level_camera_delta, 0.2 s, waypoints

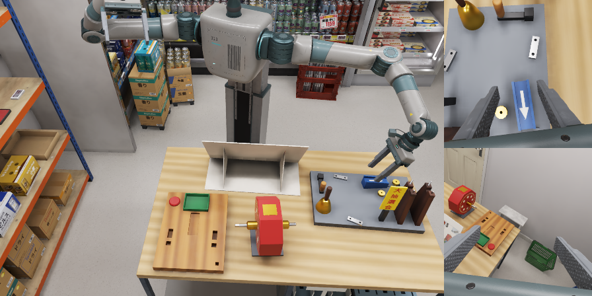R -360 605 1139, 18 51 -84, -93 -20 -32, 128. L 601 1096 903, -42 91 -1, -2 0 100, 66. Base. Camera 1216, -2 72 69, 100 3 0

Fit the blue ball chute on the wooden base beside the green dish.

R499500501500500500500 L517507506500499499500 B500500500
